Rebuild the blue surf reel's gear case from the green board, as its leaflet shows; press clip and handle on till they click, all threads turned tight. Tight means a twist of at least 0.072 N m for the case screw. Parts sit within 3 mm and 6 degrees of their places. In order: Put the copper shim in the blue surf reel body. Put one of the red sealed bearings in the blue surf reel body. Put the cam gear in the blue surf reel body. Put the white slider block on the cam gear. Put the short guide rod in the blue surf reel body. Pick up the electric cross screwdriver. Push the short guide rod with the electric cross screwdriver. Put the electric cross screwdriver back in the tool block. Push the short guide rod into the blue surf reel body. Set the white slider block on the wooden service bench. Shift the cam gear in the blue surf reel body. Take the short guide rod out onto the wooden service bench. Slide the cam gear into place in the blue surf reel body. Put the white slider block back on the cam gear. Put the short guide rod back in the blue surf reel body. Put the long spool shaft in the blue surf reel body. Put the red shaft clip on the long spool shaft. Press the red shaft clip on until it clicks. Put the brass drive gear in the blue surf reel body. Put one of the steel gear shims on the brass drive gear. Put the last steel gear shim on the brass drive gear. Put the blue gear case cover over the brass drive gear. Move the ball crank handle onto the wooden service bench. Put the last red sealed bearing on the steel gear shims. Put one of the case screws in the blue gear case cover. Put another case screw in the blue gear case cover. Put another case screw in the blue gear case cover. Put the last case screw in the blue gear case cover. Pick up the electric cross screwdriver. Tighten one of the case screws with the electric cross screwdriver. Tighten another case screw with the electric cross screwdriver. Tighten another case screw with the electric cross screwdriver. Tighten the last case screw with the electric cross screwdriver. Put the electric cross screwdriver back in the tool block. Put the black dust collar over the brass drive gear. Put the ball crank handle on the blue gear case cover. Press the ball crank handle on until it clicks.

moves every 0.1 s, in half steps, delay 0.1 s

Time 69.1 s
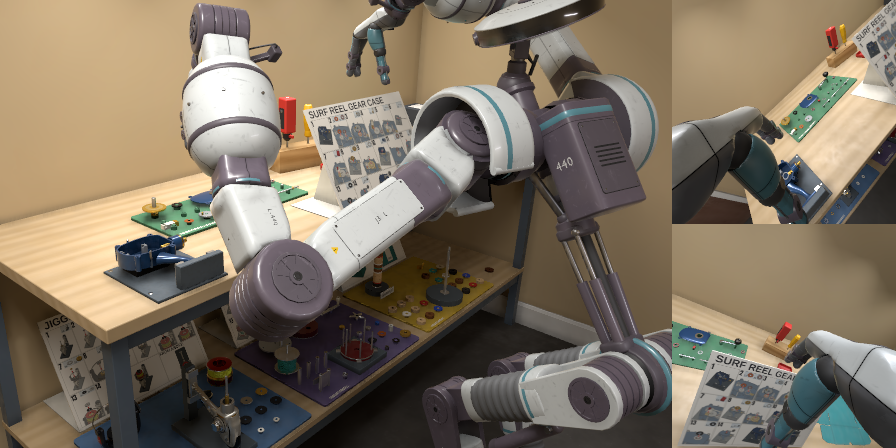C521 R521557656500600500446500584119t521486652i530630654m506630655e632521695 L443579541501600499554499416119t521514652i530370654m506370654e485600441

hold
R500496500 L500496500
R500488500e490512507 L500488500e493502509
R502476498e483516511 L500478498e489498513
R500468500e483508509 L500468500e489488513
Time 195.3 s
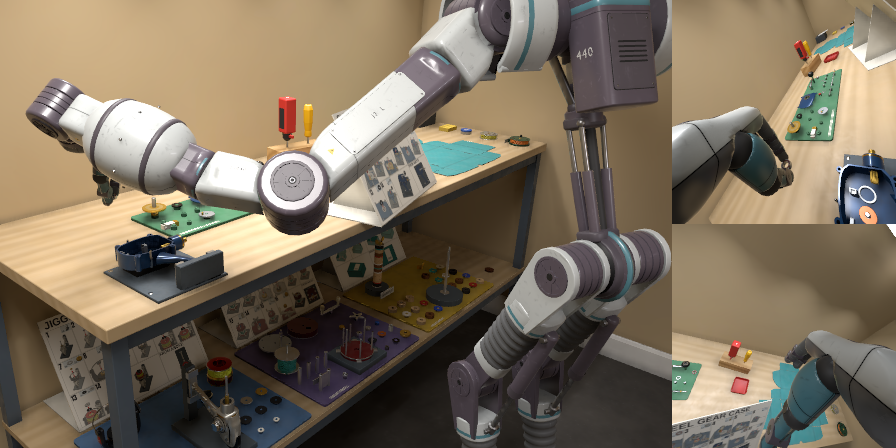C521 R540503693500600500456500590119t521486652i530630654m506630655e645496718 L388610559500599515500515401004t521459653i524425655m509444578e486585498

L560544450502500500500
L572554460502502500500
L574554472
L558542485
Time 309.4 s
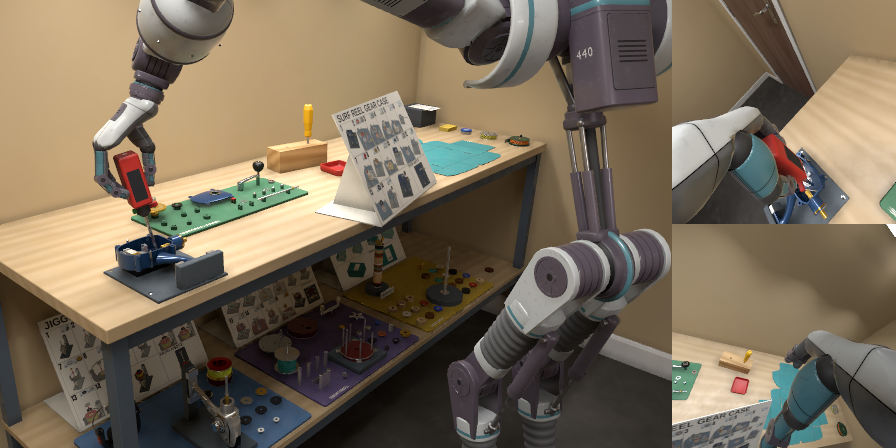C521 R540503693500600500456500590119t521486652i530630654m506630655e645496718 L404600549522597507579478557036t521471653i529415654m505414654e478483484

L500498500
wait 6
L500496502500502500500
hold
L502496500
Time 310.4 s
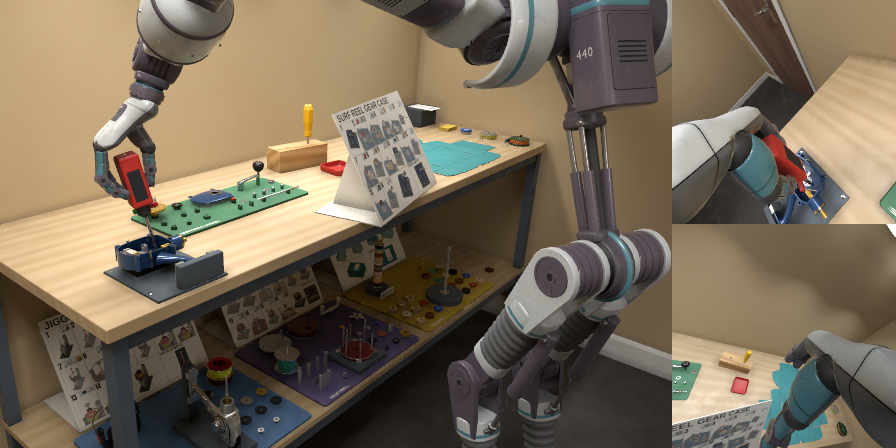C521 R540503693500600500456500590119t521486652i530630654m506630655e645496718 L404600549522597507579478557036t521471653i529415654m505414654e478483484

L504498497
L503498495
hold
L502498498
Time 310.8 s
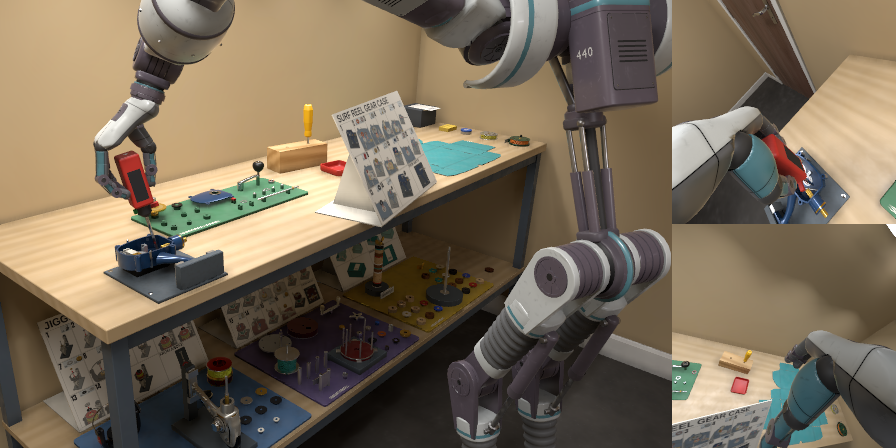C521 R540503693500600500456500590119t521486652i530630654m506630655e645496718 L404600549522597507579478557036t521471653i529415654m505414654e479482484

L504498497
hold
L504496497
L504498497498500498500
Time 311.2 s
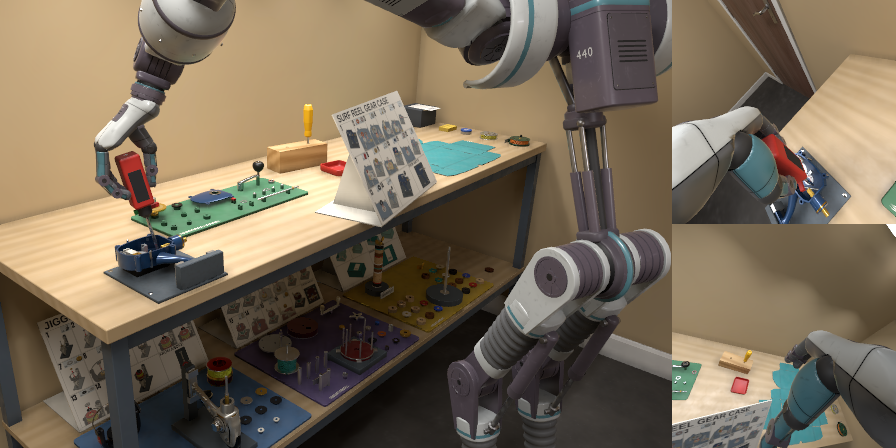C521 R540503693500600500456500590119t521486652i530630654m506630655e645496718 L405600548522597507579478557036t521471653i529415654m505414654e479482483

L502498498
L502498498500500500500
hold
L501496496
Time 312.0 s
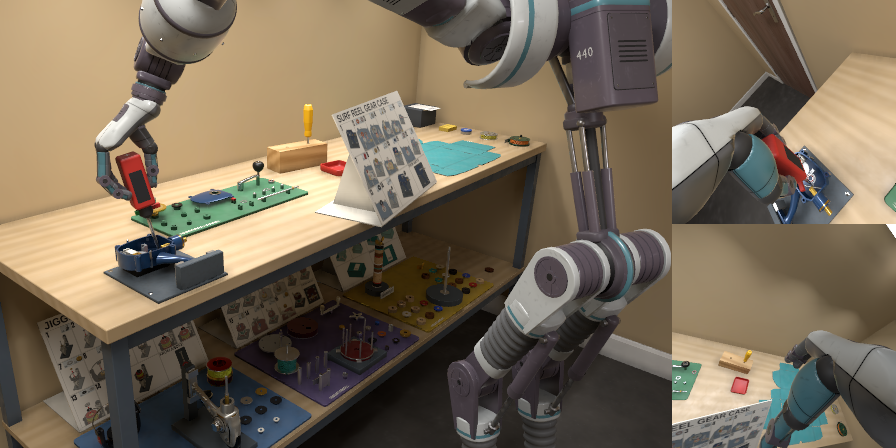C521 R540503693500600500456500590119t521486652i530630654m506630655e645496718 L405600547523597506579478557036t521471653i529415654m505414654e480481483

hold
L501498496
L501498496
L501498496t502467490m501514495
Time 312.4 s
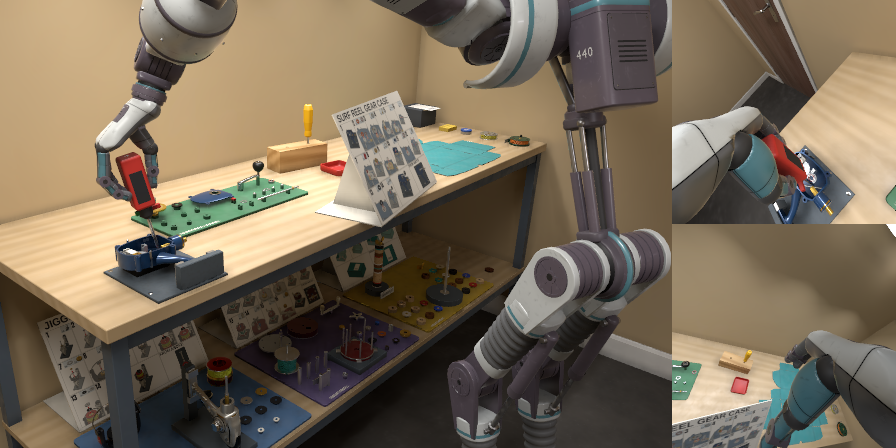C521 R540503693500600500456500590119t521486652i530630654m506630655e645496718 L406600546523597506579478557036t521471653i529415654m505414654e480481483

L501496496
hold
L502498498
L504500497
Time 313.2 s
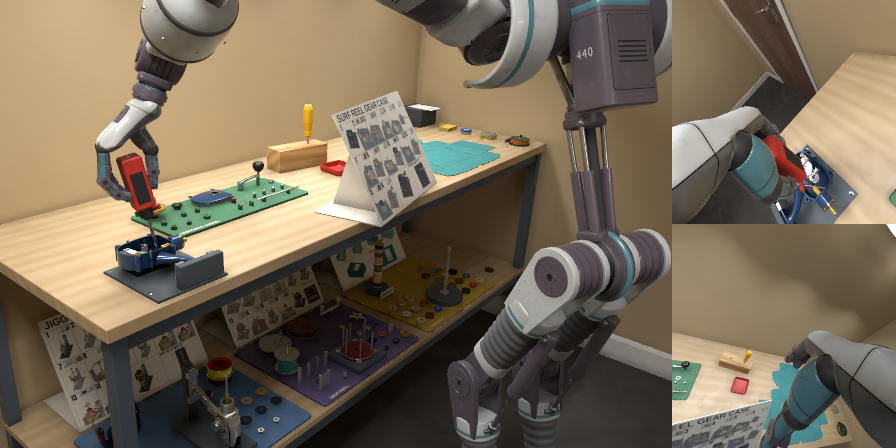C521 R540503693500600500456500590119t521486652i530630654m506630655e645496718 L406600545522597506579478557036t521471653i529415654m506414654e481480482

L504498497
L504498497
L504498497
L504498497
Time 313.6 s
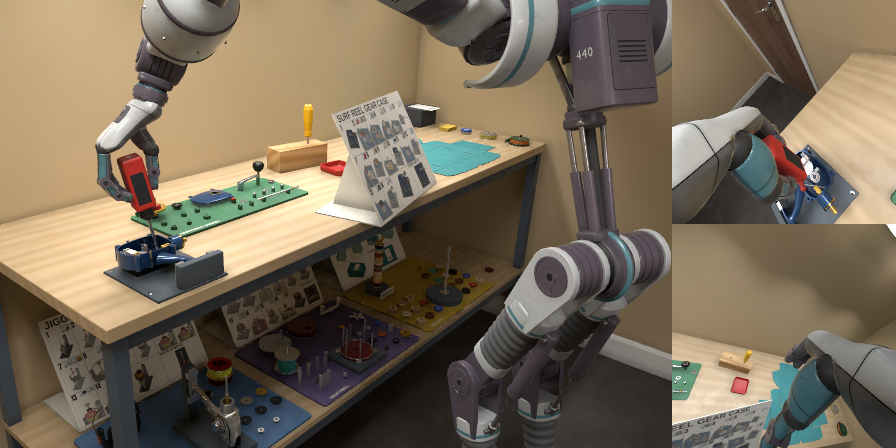C521 R540503693500600500456500590119t521486652i530630654m506630655e645496718 L407600544522597506579478557036t521471653i529415654m506414654e481479482

hold
L502498500
L502498500
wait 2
L497498505
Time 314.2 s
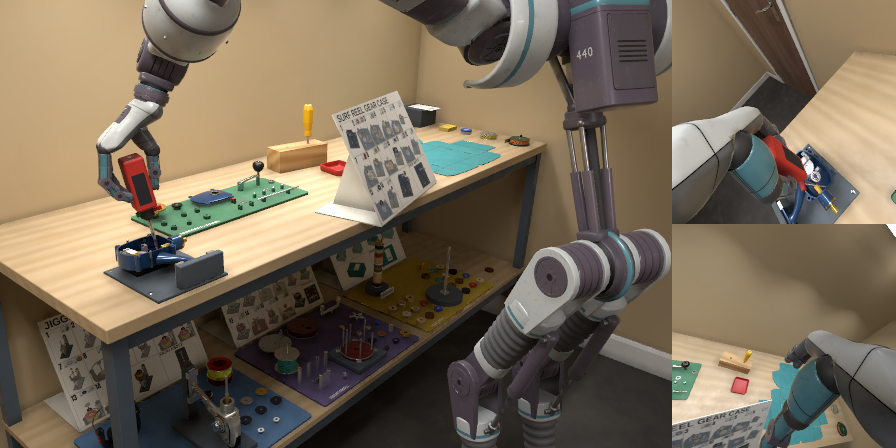C521 R540503693500600500456500590119t521486652i530630654m506630655e645496718 L407600544522597506579478557036t521471653i529415654m506414654e482479482

L492498510
L490498514
L493498516
L492498514
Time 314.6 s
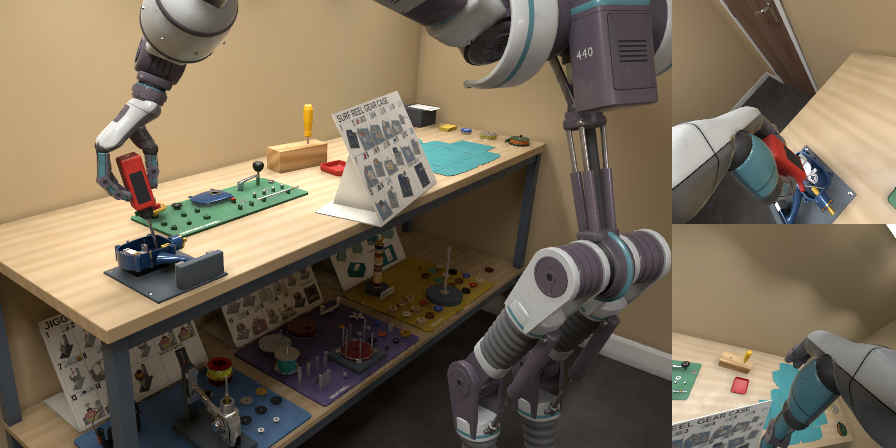C521 R540503693500600500456500590119t521486652i530630654m506630655e645496718 L406600546522597506579478557036t521471653i529415654m506414654e480480483

L491496516
L486496525493500495500
L484500536486502492500
L485504539484502491500
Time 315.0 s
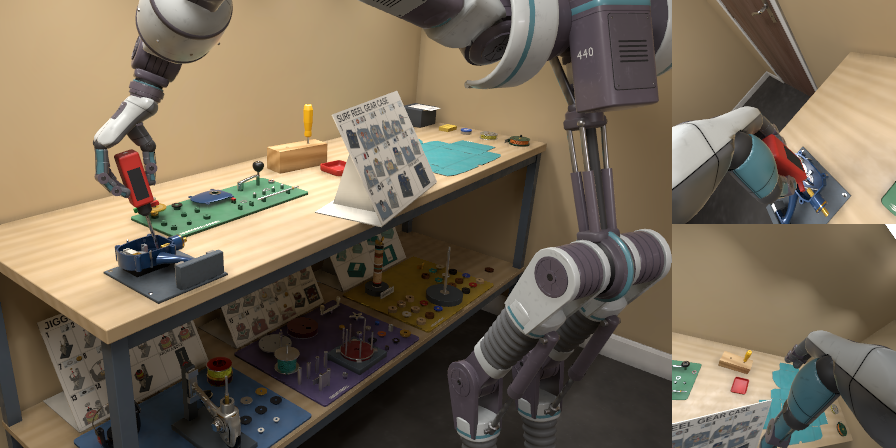C521 R540503692500600500456499590119t521486652i530630654m506630655e645496718 L404600550525597503579478557036t521471653i529415654m506414654e477483485

L489504537484502491500
L492502524
L498498509496502499500
hold
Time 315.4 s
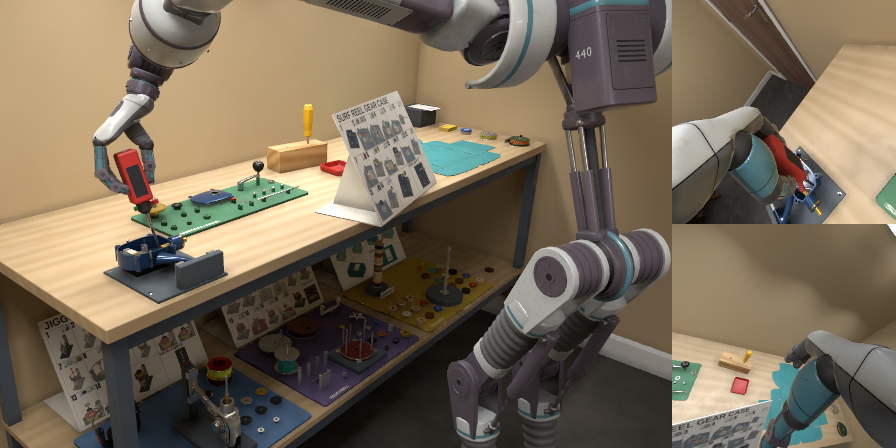C521 R539504693500600500456500590119t521486652i530630654m506630655e645496718 L401601556530595494579479558036t521471653i529415654m506414654e470491492

L502496500
L500498502
hold
hold
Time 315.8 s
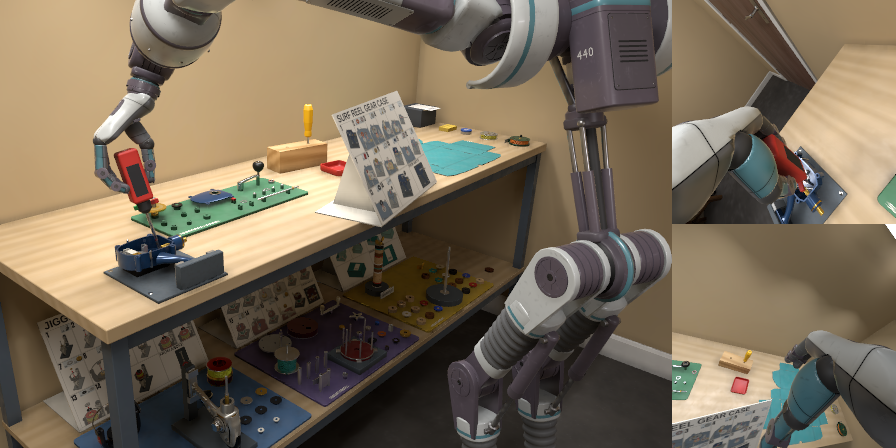C521 R540503693500600500456500590119t521486652i530630654m506630655e645496718 L401601556529595493579480558036t521471653i529415654m506414654e470492492

hold
hold
L500498500500498498500
L498500502
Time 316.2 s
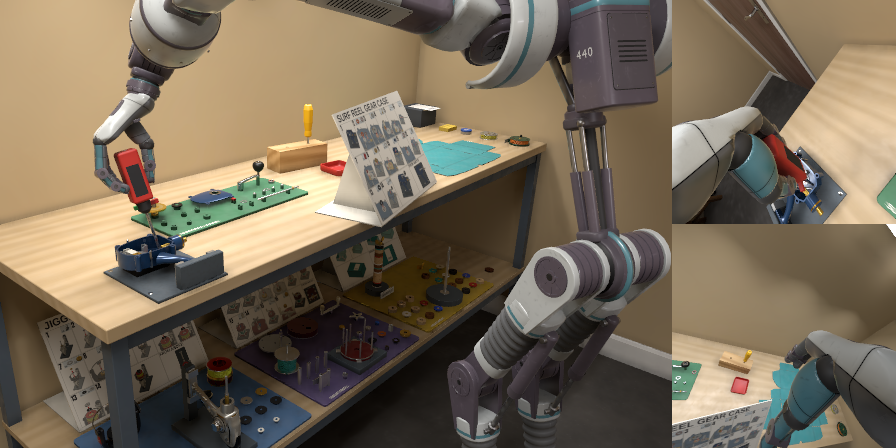C521 R540503693500600500456500590119t521486652i530630654m506630655e645496718 L401601556530595493579479558036t521471653i529415654m506414654e470492492

L497502507497498496500
L497500505497500496500
L499500504497500496500
L499500504497500496500
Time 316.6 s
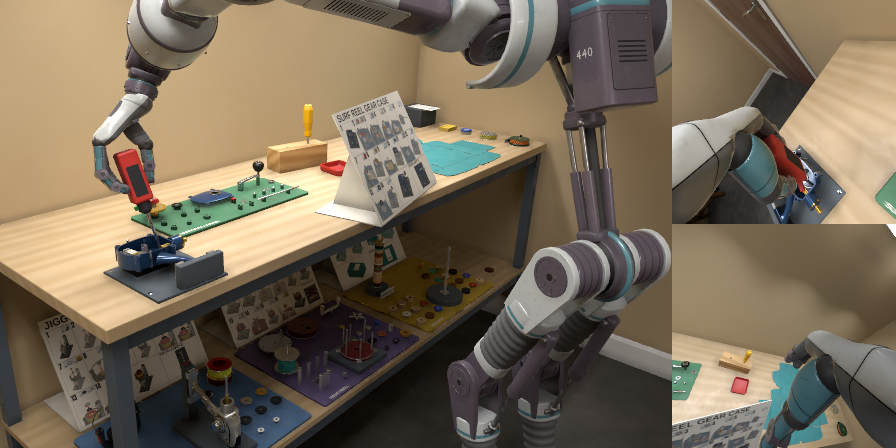C521 R540503693500600500456500590119t521486652i530630654m506630655e645496718 L401601557532594492578478559036t521471653i529415654m506414654e468494493

L499500504497500496500
L498500502497500496500
L498500502
L498500502497502496500
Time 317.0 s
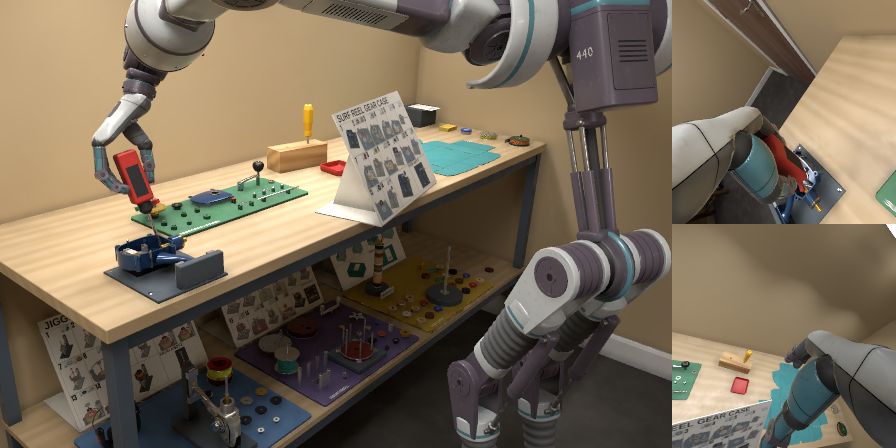C521 R540503693500600500456500590119t521486652i530630654m506630655e645496718 L401602558535593491577477559036t521471653i529415654m506414654e467496495

L498500502497502496500
L498500502497500496500
L498500500497500496500
L498500500497500496500
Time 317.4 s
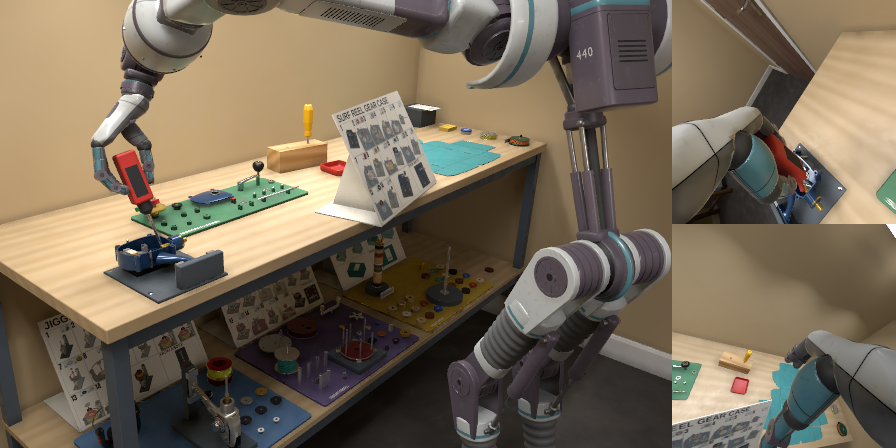C521 R540503693500600500456500590119t521486652i530630654m506630655e645496718 L401602558537592489577476559036t521471653i529415654m506414654e466498496

L496500503498500498500
L496500503498500498500
L498500502495500497500
L498502502
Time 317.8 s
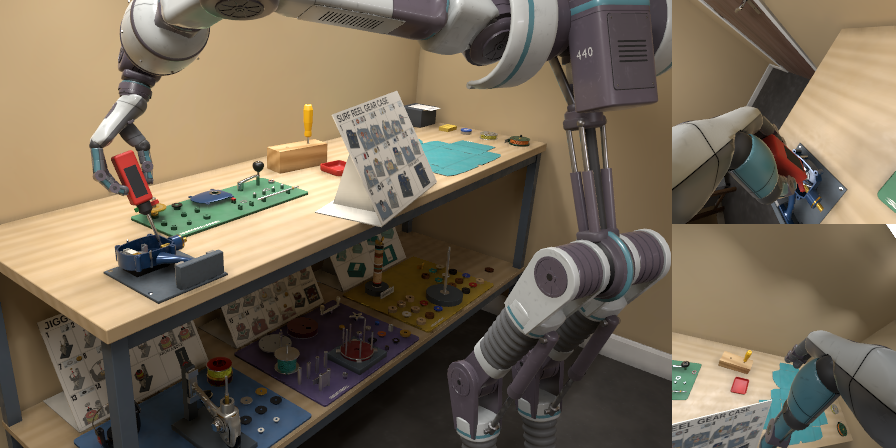C521 R540503693500600500456500590119t521486652i530630654m506630655e645496718 L400602558539591487576476560036t521471653i529415654m506414654e465500497

L498502502497500496500
L500498500500500500500
L502498500500500500500
hold
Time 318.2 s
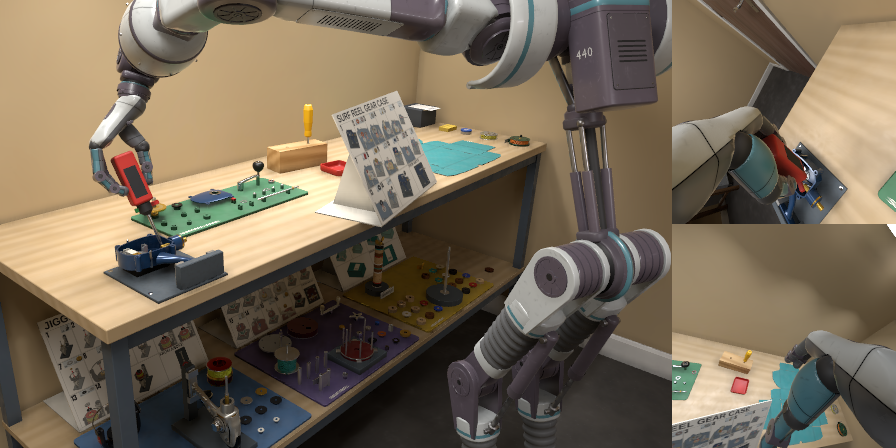C521 R540503693500600500456500590119t521486652i530630654m506630655e645496718 L400603559540591486576476560036t521471653i529415654m506414654e464501498

hold
hold
hold
L496500503497502494500
L493502503494502491500
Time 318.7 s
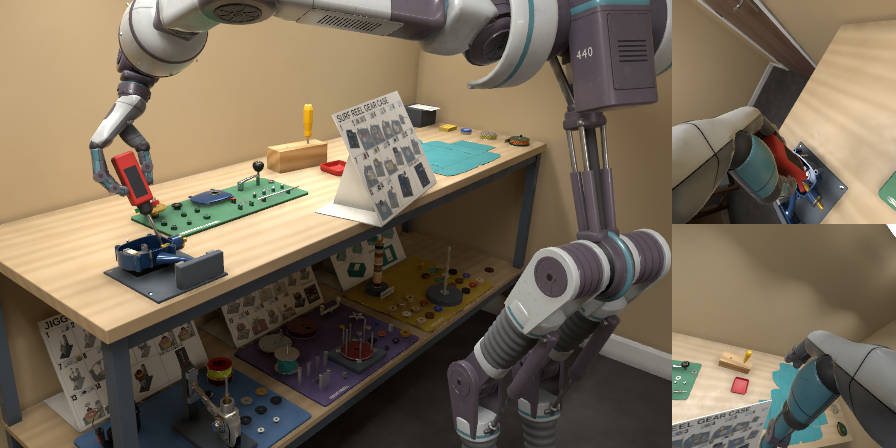C521 R540503693500600500456500590119t521486652i530630654m506630655e645496718 L400603559541590485576476560036t521471653i529415654m506414654e464501498

L494504503495502493500
hold
L500500500
L500498500498500498500
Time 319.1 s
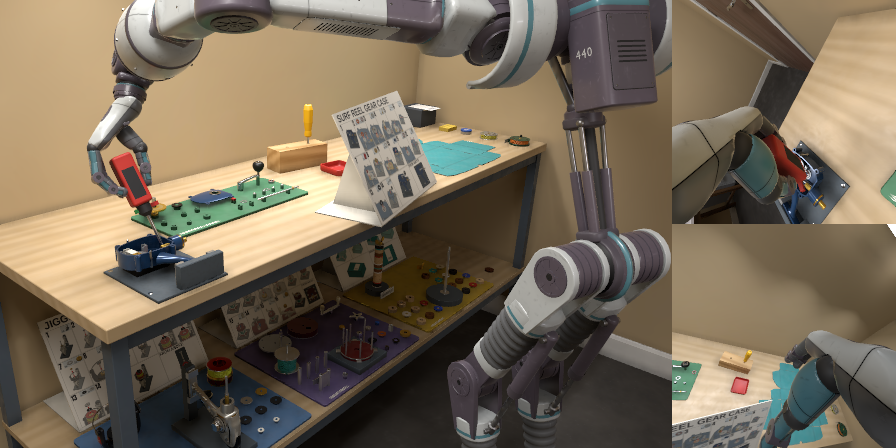C521 R540503693500600500456500590119t521486652i530630654m506630655e645496718 L399604559544588482576474560036t521471653i529415654m506414654e462505500

hold
L498500500498500498500
L498502500
L500502500498500498500
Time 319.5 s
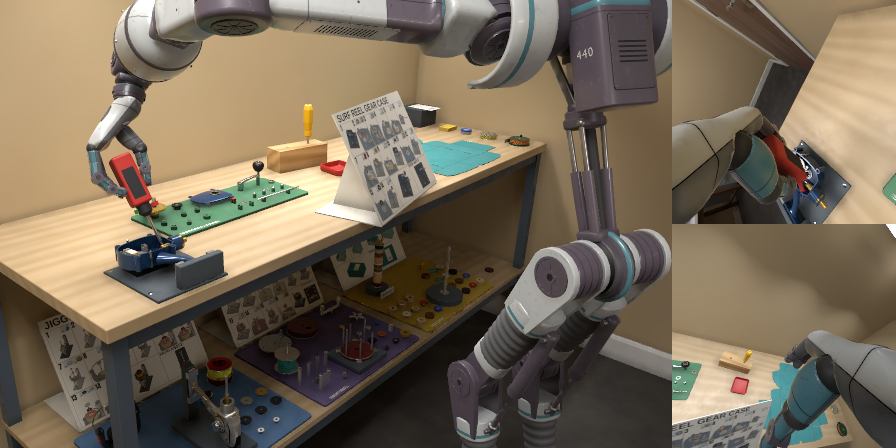C521 R540503693500600500456500590119t521486652i530630654m506630655e645496718 L399604559545587480575474561036t521471653i529415654m506414654e462506501

hold
hold
hold
hold
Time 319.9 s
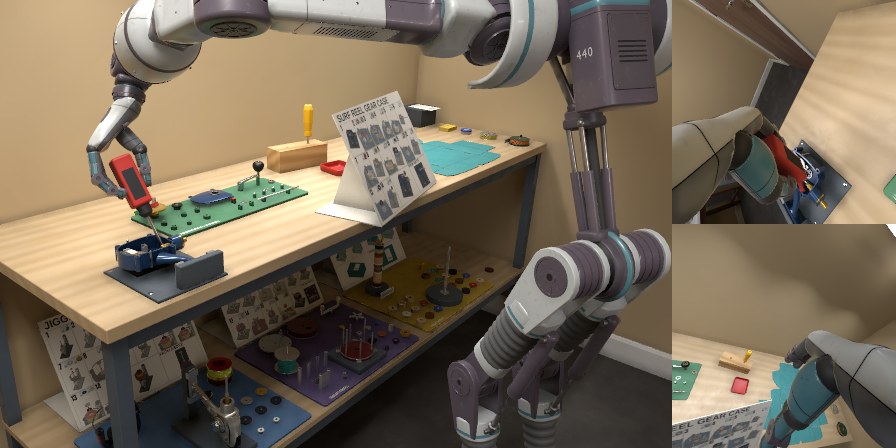C521 R540503693500600500456500590119t521486652i530630654m506630655e645496718 L399604559546586480575474561036t521471653i529415654m506414654e461507501

L500492490507500503500
L500486478514498510500
L506480466519498515500
L515480460520498519500
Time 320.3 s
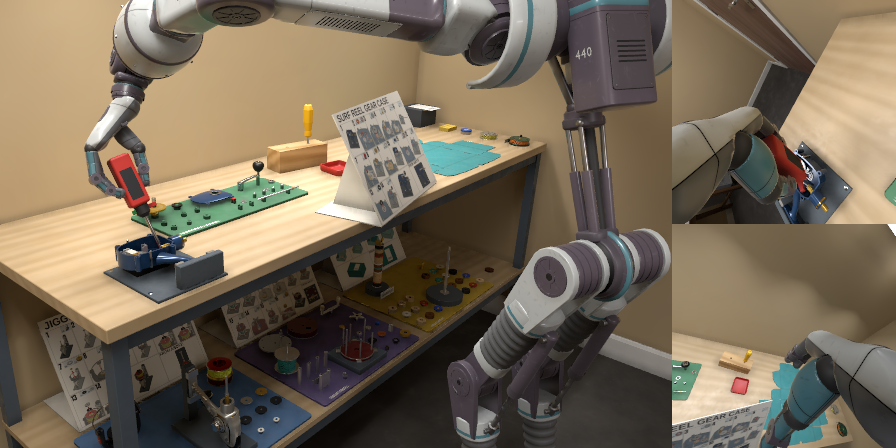C521 R539503693500600500456500590119t521486652i530630654m506630655e645496718 L399603556542589486576474560036t521471653i529415654m506414654e463502498

L522482457522496518500
L528486456522496518500
L527488462519496517500
L527490470515498515500
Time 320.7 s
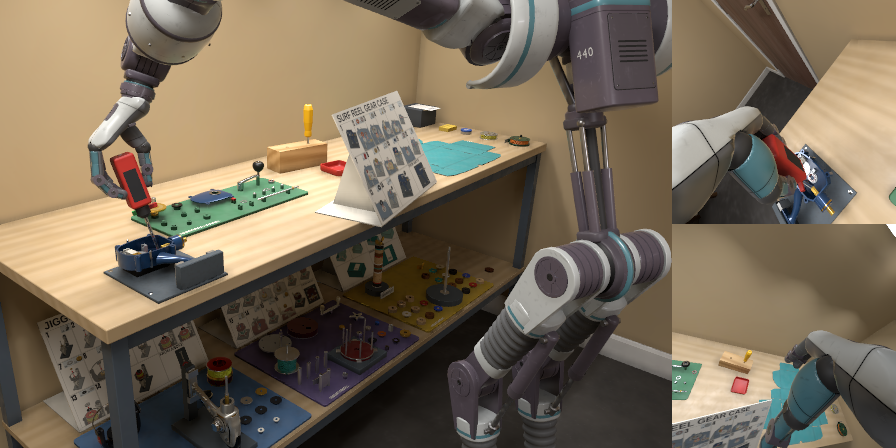C521 R540503693500600500456500590119t521486652i530630654m506630655e645496718 L403600548530596500578476557036t521471653i529415654m506414654e474485489

L517494484508498511500
L507496495
L502500500502500500500
L500500500
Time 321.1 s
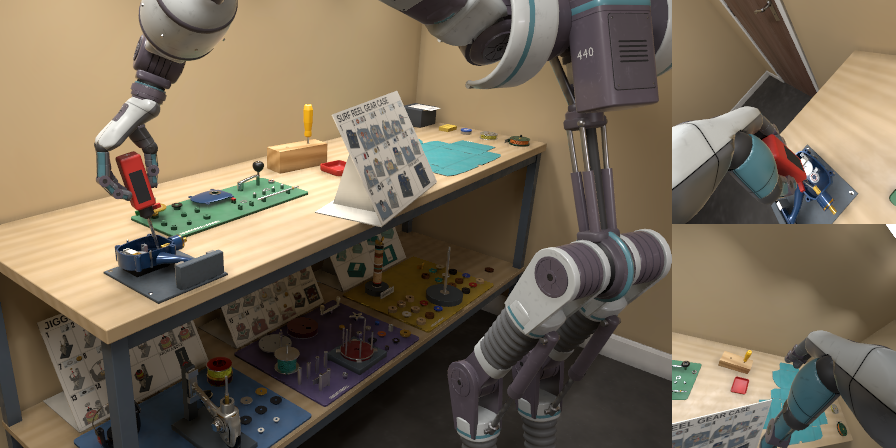C521 R540503693500600500456500590119t521486652i530630654m506630655e645496718 L406600545523597506579478557036t521471653i529415654m506414654e480478484

hold
hold
hold
hold
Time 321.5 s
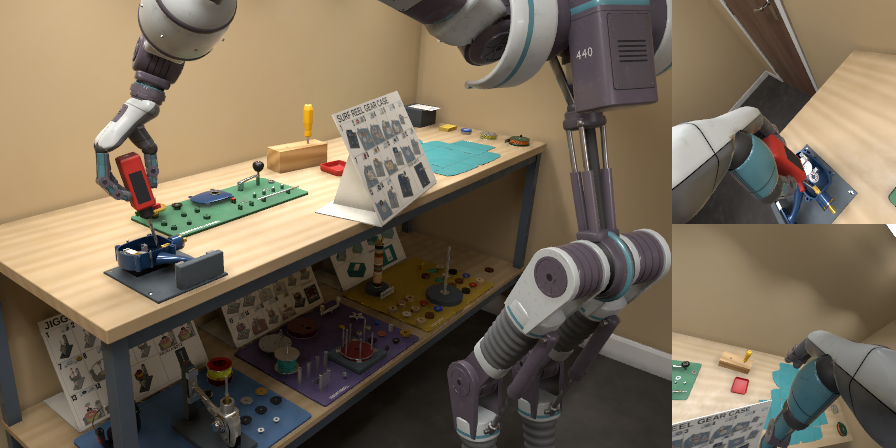C521 R540503693500600500456500590119t521486652i530630654m506630655e645496718 L406600545524597506579477557036t521471653i529415654m506414654e480478484

L504498497500500502500
L506500497
L506500497500498502500
L504498497
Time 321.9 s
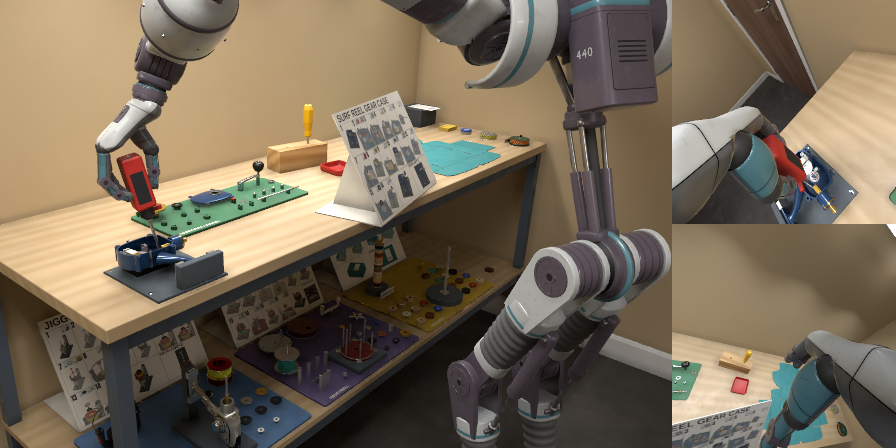C521 R540503693500600500456500590119t521486652i530630654m506630655e645496718 L407600545523597507579478557036t521471653i529415654m506414654e481478483

hold
L502498498
L504498499
L504498499
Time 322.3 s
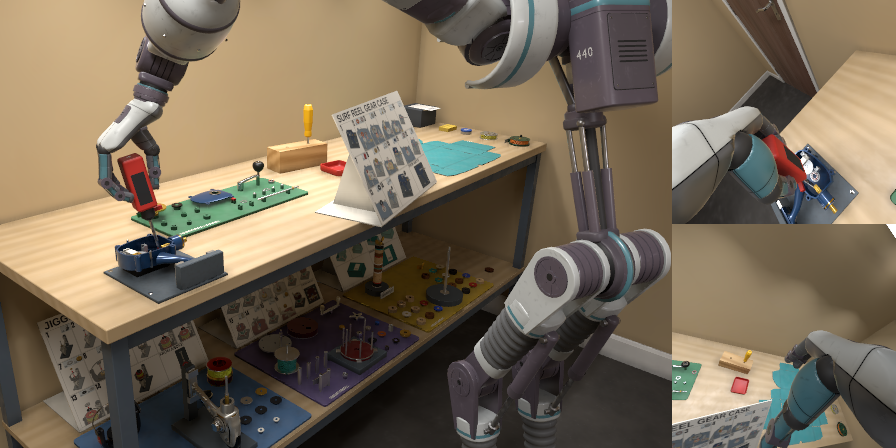C521 R540503693500600500456500590119t521486652i530630654m506630655e645496718 L407600544522597507579478557036t521471653i529415654m506414654e481477483

hold
L502498498
L504498497
hold
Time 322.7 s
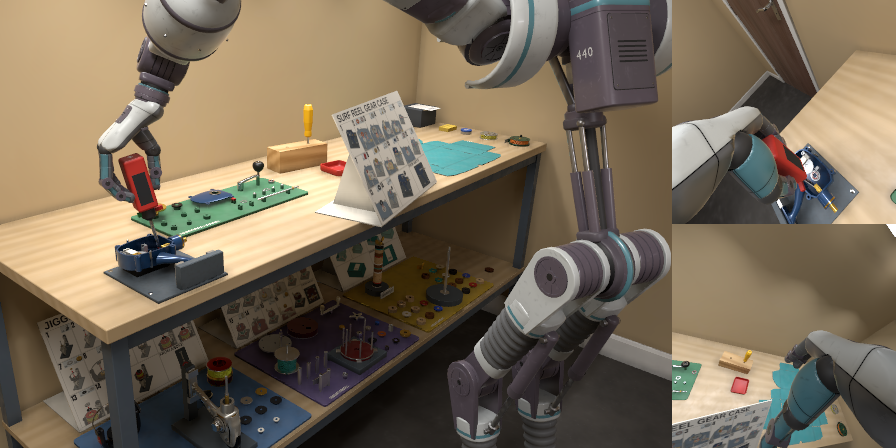C521 R540503693500600500456500590119t521486652i530630654m506630655e645496718 L408600544522597507579478557036t521471653i529415654m506414654e481477483

L504498499
hold
L502498500
L502498500
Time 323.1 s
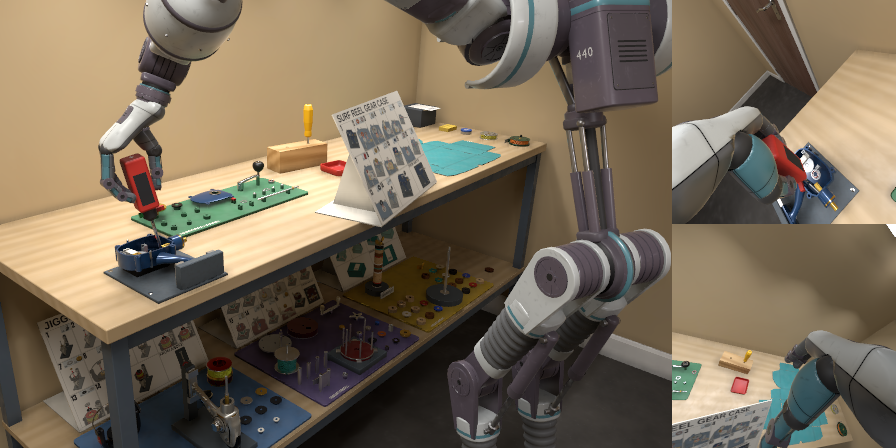C521 R540503693500600500456500590119t521486652i530630654m506630655e645496718 L408600544522597507579478557036t521471653i529415654m506414654e482477483

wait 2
L498494500
L498492498
L503484495499500506500
L509480494500500510500
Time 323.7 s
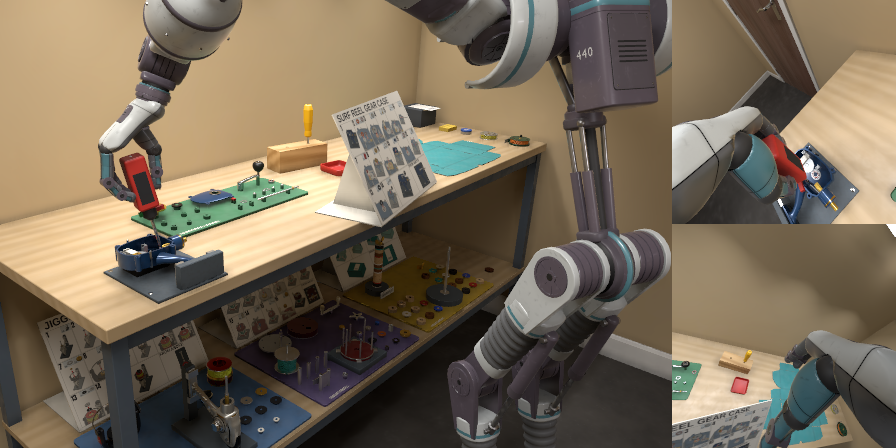C521 R540503693500600500456500590119t521486652i530630654m506630655e645496718 L408600544522597507579478557036t521471653i529415654m506414654e482476483

L514482489499500515500
L515486483497500515500
L511492482498500509500
L503496485
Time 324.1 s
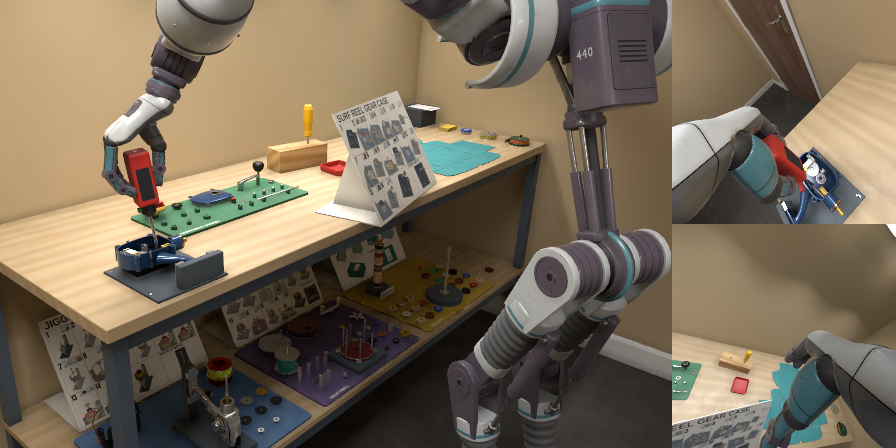C521 R540503693500600500456500590119t521486652i530630654m506630655e645496718 L410596540512599505581487557036t521471653i529415654m506414654e487471481

hold
L499500496
L500498498
hold
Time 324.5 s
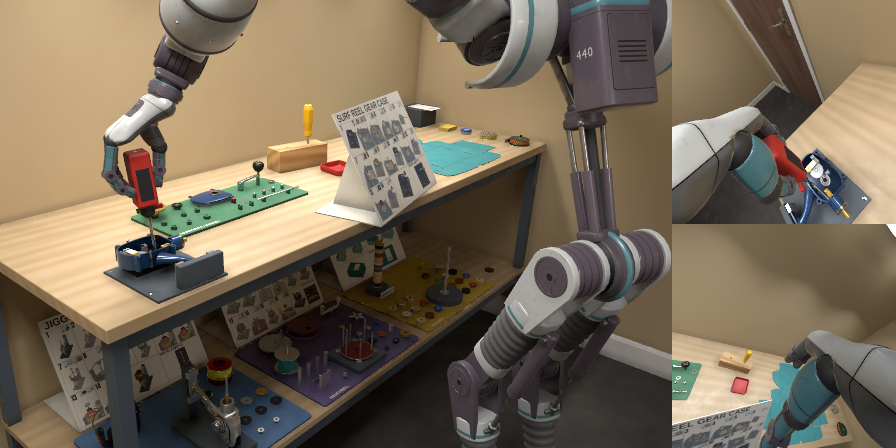C521 R540503693500600500456500590119t521486652i530630654m506630655e645496718 L410597539512599505581488558036t521471653i529415654m506414654e487471480

hold
hold
hold
hold
L504500499
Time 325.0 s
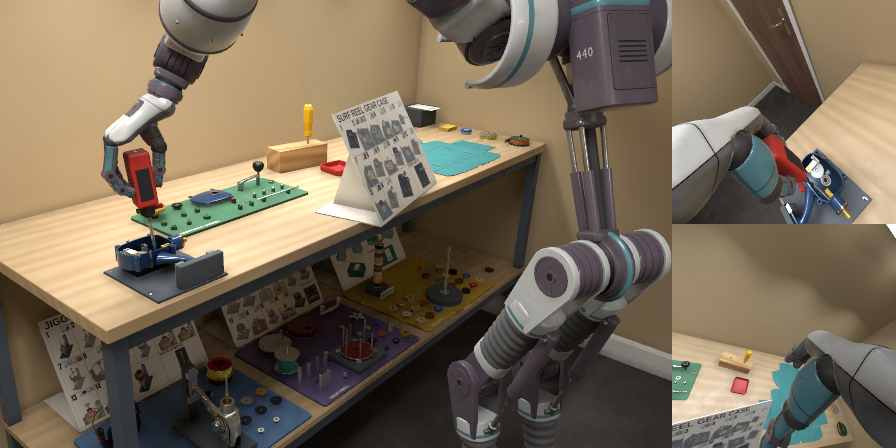C521 R540503693500600500456500590119t521486652i530630654m506630655e645496718 L410596539512599505581487558036t521471653i529415654m506414654e487471480

L506502497
L506502497
L504502497t504467490m500514494
L502504500
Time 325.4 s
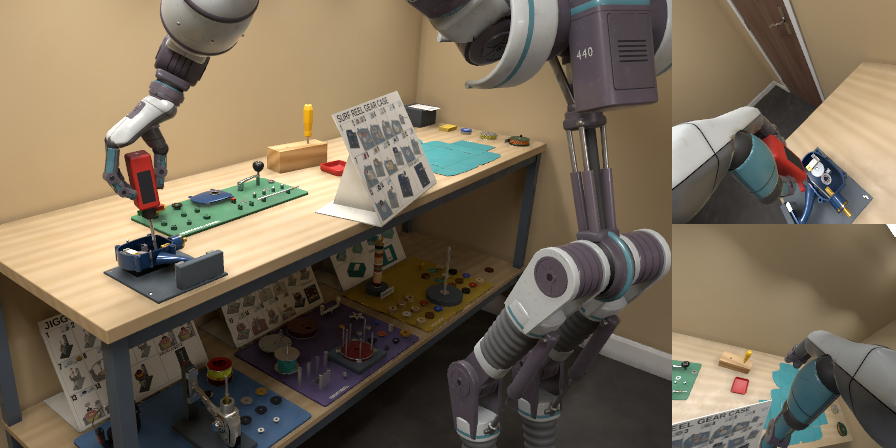C521 R540503693500600500456500590119t521486652i530630654m506630655e645496718 L411597538512599505581487558036t521471653i529415654m506414654e487471480

L500504500
L500502500498500500500
L500500500
L500500500
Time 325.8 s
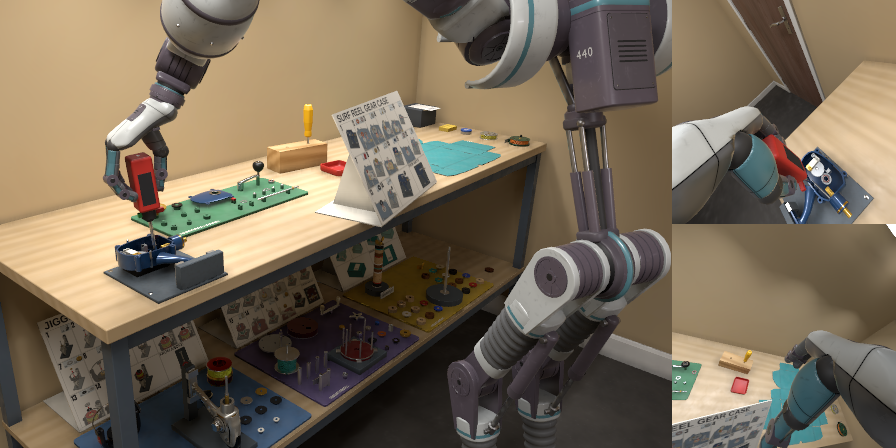C521 R540503693500600500456500590119t521486652i530630654m506630655e645496718 L411598538511599505581488558036t522471653i529415654m505415654e487471480

L500500500
L500500500
L500500500
L502502500
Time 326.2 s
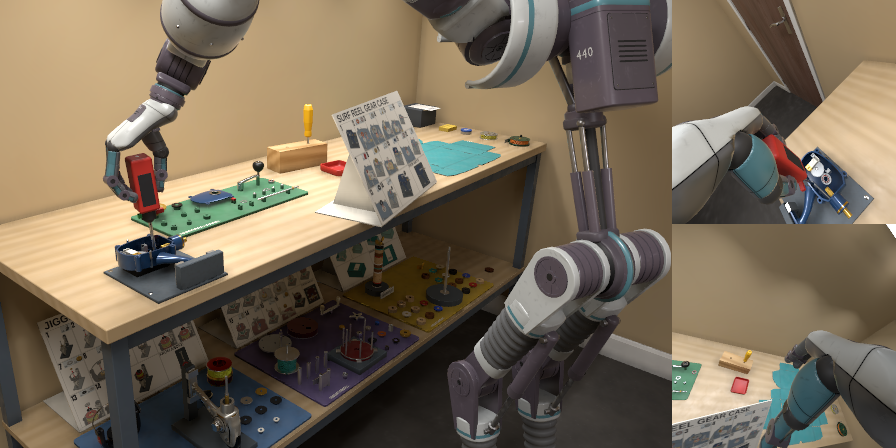C521 R540503693500600500456500590119t521486652i530630654m506630655e645496718 L411599538511599505581488558036t522471653i529415654m505415654e487471481

hold
L500498500t502467490
hold
hold
hold
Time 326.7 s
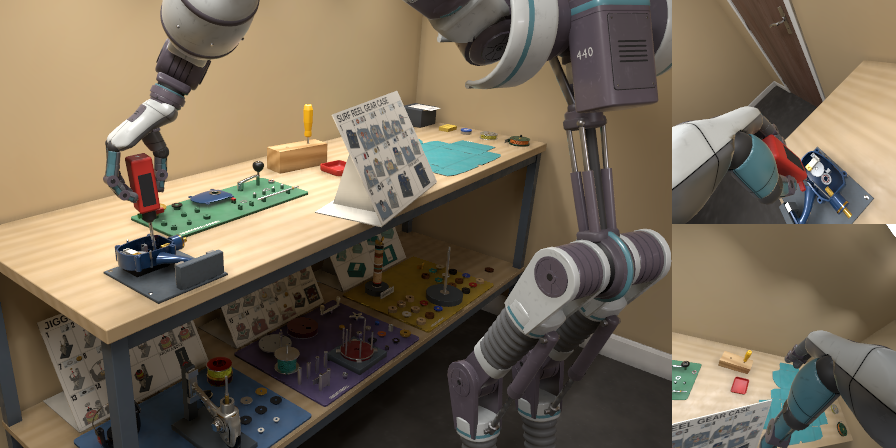C521 R540503693500600500456500590119t521486652i530630654m506630655e645496718 L411599538511599505581488558036t522471653i529415654m505415654e487471481

hold
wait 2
L498498500
hold
L498498500
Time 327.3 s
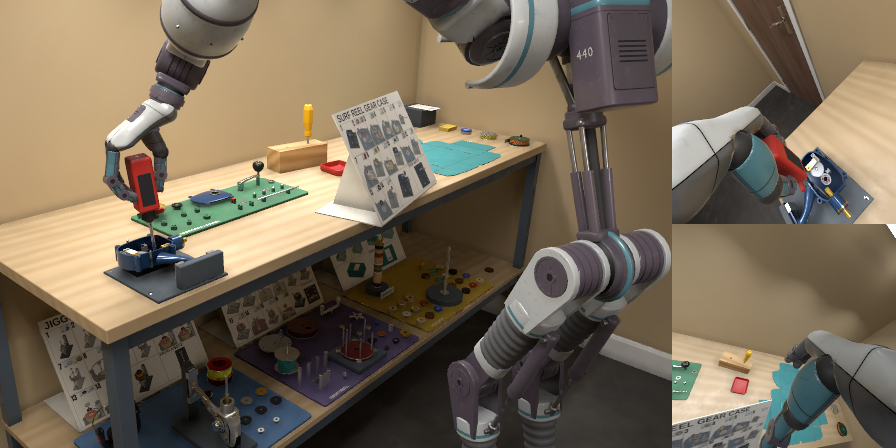C521 R540503693500600500456500590119t521486652i530630654m506630655e645496718 L411599538511599505581488558036t522471653i529415654m505415654e486471481

L498498502t501467490m501513495
hold
L498498500
L498498500
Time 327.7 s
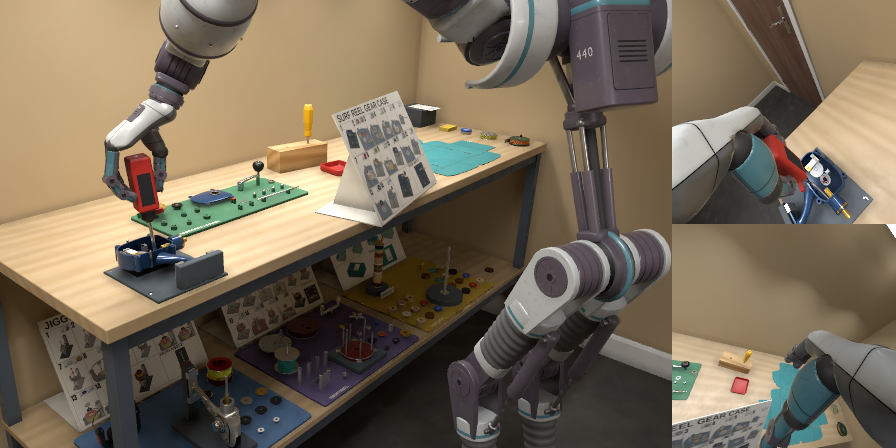C521 R540503693500600500456500590119t521486652i530630654m506630655e645496718 L411599539512599504581488558036t521471653i529416654m505415654e486472481

L498498502
hold
L498498502
hold
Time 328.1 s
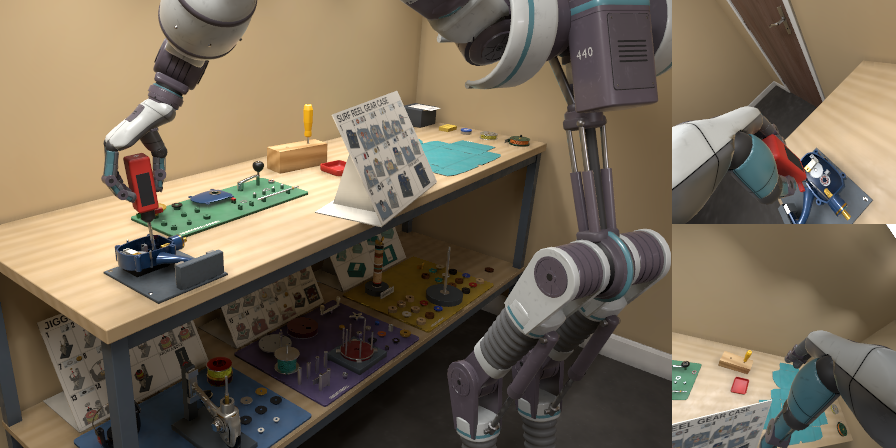C521 R540503693500600500456500590119t521486652i530630654m506630655e645496718 L410599539512599504581488558036t521471653i529416654m505415654e486472481

hold
L498498500502500500500
L498496502
L500492500
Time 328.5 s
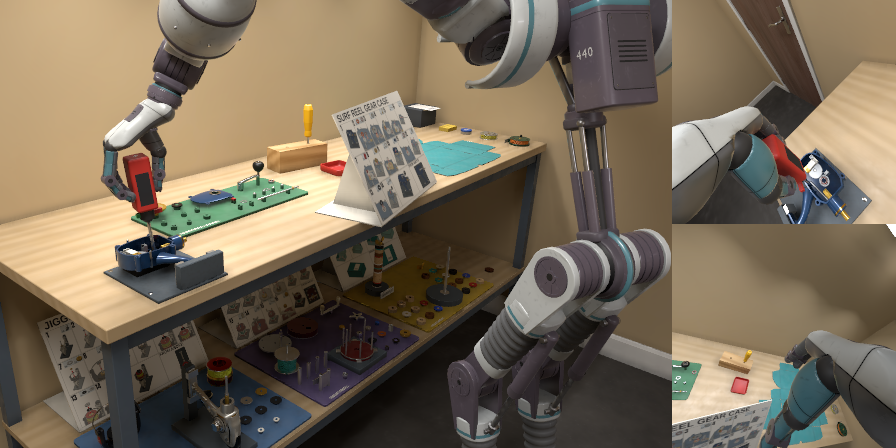C521 R540503693500600500456500590119t521486652i530630654m506630655e645496718 L410599539512599505581487558036t521471653i529416654m505415654e486472481

L504492499
L506492497
L507494495
L505496495
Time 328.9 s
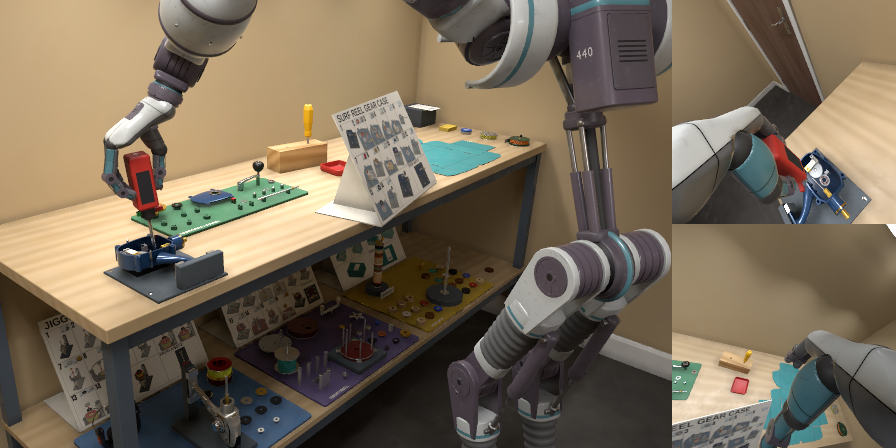C521 R540503693500600500456500590119t521486652i530630654m506630655e645496718 L410598539512599505581488558036t521471653i529416654m505415654e486471481

L504498497
hold
hold
L498492502
L497488507500502498500
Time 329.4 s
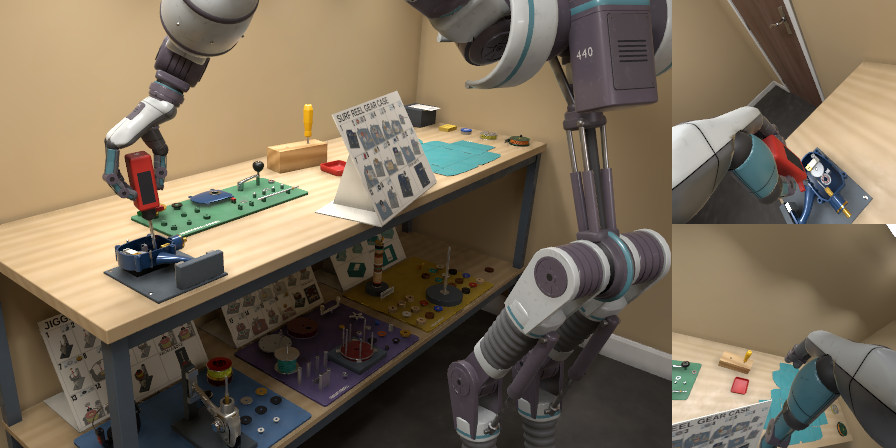C521 R540503693500600500456500590119t521486652i530630654m506630655e645496718 L411598538512599505581487558036t521471653i529416654m505415654e487471480

L489488514500502492500
L478494523502500487500
L473500528503500485500
L476504525502500487500
